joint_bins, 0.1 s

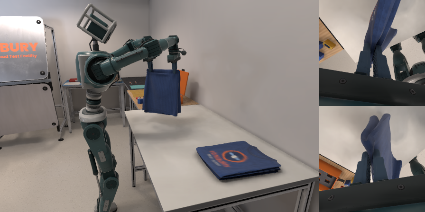R joints 113 22 -96 75 -72 89 98, 541 -80 412, 12 12 -99, -70 -69 -17, 7. L joints 117 23 -90 103 -72 100 34, 406 66 414, 13 12 -98, -70 -69 -17, 7. Torso joints 501. Base. Camera 42 -1416 581, 27 92 -28, 96 -28 -1

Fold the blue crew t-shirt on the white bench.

130 132 127 134 127 126 141 10 127 129 128 126 124 128 115 14 128 128 128 128
